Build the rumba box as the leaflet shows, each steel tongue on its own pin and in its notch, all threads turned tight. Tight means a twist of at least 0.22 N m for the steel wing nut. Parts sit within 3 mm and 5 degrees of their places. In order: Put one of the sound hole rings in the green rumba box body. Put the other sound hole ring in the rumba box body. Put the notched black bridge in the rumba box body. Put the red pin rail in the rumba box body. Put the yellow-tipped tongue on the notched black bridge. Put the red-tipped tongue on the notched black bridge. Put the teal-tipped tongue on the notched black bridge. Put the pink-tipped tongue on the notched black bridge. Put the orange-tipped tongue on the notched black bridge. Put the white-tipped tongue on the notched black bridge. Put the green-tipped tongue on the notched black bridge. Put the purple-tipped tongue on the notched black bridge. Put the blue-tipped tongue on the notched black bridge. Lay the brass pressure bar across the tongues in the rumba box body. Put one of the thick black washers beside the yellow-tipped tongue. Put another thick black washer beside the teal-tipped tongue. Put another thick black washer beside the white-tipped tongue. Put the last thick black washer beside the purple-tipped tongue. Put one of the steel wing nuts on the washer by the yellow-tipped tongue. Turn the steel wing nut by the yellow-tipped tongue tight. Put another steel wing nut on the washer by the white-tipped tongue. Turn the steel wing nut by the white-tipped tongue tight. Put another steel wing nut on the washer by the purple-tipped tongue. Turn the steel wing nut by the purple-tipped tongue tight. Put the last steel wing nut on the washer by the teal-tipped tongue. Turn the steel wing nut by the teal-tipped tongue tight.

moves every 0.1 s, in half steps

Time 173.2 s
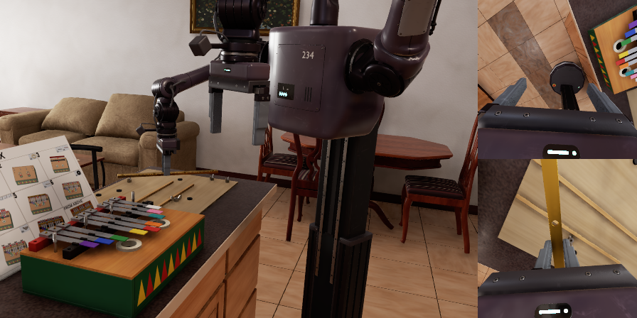C515 R443608614500600501463499593020e498511657 L501540441500600500437500578110e576456442

R504468393500472500500e425484477
R502468393498472500500e422492470
R496468394498472500500e417500461
R495470396500472500500
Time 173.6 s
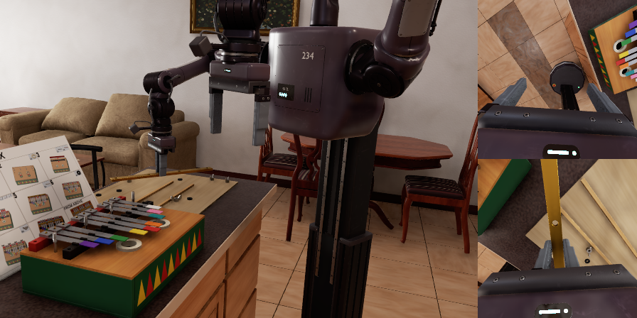C515 R442603593500600500446500584020e481509651 L501540441500600500437500578110e576457442

R492468394500472500500
R490472393500472500500
R485478395500472500500
R483482394498472500500e420488413
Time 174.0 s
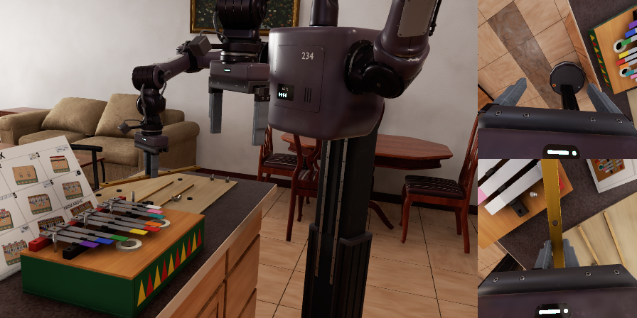C515 R439598570500600501429500571020e461509636 L501540441500600500437500578110e576457442

R481490394498472502500e427484404 Le494494499
R480494394500472502500e434488399
R477496395500472500500e445492395
R476494393500472500500e453492394
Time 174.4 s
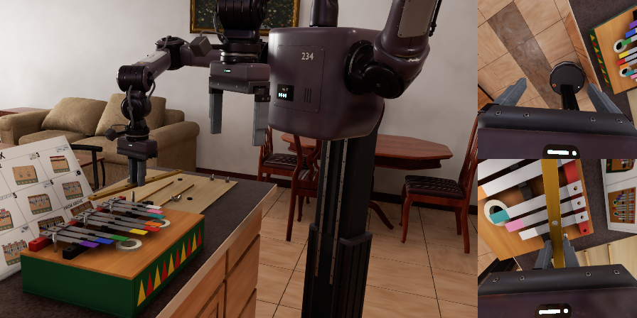C515 R433597543500600501414500551020e447506615 L501540440500600500437500578110e576457443

R473494395500472502500e464482389
R473496395498474502500e475472385
R471496397498478502500e485470383
R470494401500484502500e493484384
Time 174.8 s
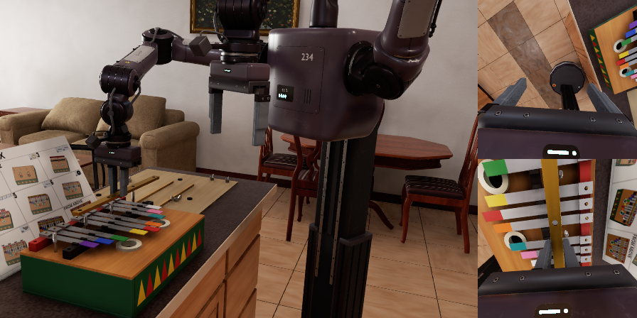C515 R426597520500600500406500534020e441501591 L501540440500600500437500578110e577457443

R473496411500492500500e499500397
R480504430e504510418
R488514458e507512442
R497518481500500502500
